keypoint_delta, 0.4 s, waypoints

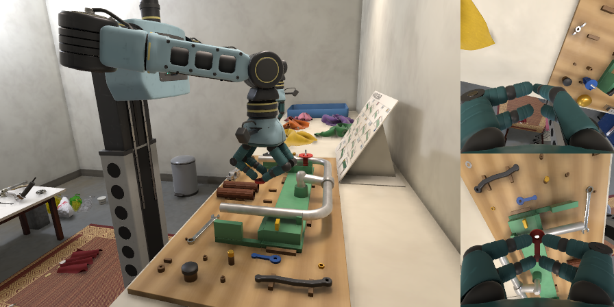R 57 216 555, 0 100 -1, -85 0 53, 11, tips 19 -14 108, 19 14 109, -19 9 109, -19 -10 109. L 197 202 1259, 0 100 0, -6 0 -100, 0, tips 1 0 132, 19 -13 105, -19 -13 105, -19 13 105. Base. Camera 364, -2 26 96, 100 6 0

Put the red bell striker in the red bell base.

R539496578493500521507500479t500505496i500490493m500491493r500509493 L500500500t500500500i500500500m500500500r500500500 B500500500
